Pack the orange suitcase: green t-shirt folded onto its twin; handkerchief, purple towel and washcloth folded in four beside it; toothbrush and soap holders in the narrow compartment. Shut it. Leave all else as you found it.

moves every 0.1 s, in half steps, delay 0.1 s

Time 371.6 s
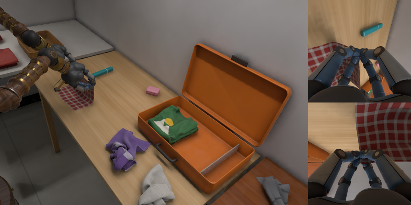C537 R431680517552574542497453588003t500490677i510500677m501512678r493501675e372625385 L396680560552574542497453588000t500510677i510501676m501490677r489501677e268584559

hold
hold
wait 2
L497498497
hold
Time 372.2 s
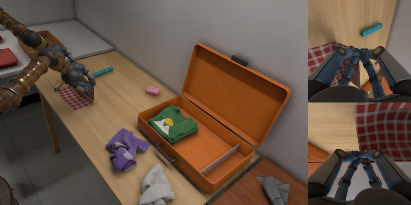C537 R431680517552574542497453588003t500490677i510500677m501512678r493501675e372625385 L396681560552574542497453588000t500510677i510501676m501490677r489501677e268584559

hold
hold
R499502499 L499502499
R499506499 L499508499
R497510497 L497512497
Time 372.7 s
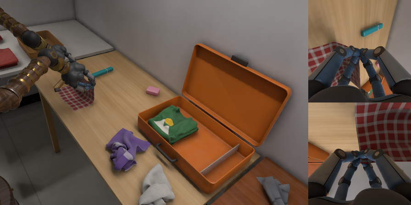C537 R431681517552574542497453588003t500490677i510500677m501512678r493501675e371625385 L395681560552574542497453588000t500510677i510501676m501490677r489501677e268584559

R497514494 L494512497
R493514493 L492512494
R487512490 L489512489
R482512484501500499500 L482510484501500499500
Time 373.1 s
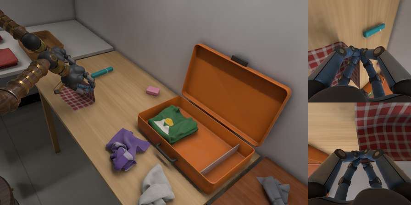C537 R430684516552574542497453588003t500490677i510500677m501512678r493501675e370626385 L394685560552574542497453588000t500510677i510501676m501490677r489501677e268586558

R477512480 L477510480
R476510479501500499500e483512483 L477512480501500499500
R477514480501500499500 L479514482501500499500
R482514482501500499500 L479514482501500499500
